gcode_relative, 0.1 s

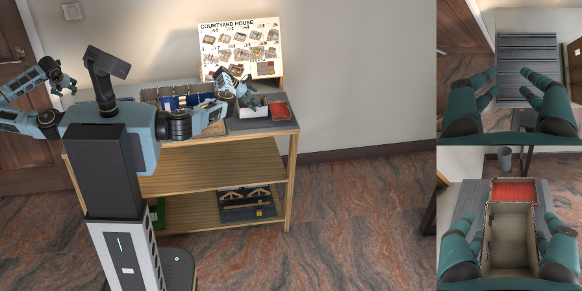R 623 -506 93, 12 -70 -71, -99 -16 0, 112, tips 19 -64 131, 19 64 131, -19 55 134, -19 -54 134. L 450 338 261, 52 9 -85, 18 -98 0, 35, tips 19 26 131, 19 -26 131, -19 -26 131, -19 26 131. Base. Camera -1133 -498 1307, 76 8 -65, 7 -100 -4

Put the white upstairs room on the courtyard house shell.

T1 G91 G1 X-0.1 Y0.1 Z2.9
T2 G91 G1 X0.0 Y0.0 Z0.0 A0.0 B0.0 C0.0 S35.8
